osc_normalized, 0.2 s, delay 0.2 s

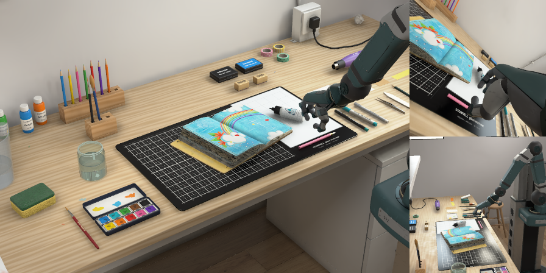R 33 -421 824, -2 -14 -99, -9 -99 14, 13, tips 17 27 106, 18 67 107, 6 44 74. Camera 1158 752 1832, -46 -70 -55, -83 56 -2

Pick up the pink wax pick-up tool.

[0.002, -0.001, -0.006, 0.000, 0.000, 0.000, 0.72, 0.000, 0.000, 0.000, 0.000, 0.000, 0.000, 0.000, 0.000, 0.000]
